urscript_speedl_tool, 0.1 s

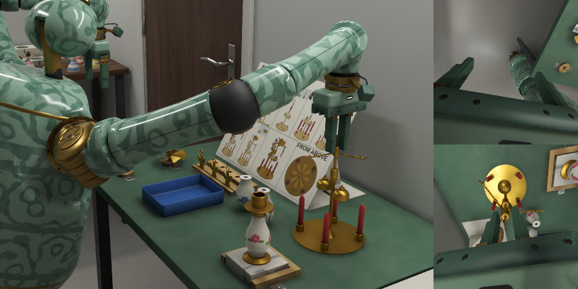R 252 422 1147, 0 100 -1, -82 0 -57, 23. L -349 434 1714, 0 100 0, 54 0 -84, 110. Base. Camera 636, 0 35 94, 100 -1 0

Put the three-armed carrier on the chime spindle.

speedl(in_tool([0.000, -0.005, -0.003, 0.00, 0.00, 0.00]), a=5) # right
rq_move(202) # right
speedl(in_tool([0.000, 0.000, 0.000, 0.00, 0.00, 0.00]), a=5) # left
rq_move(0) # left
set_base([0.000, 0.000, 0.00])
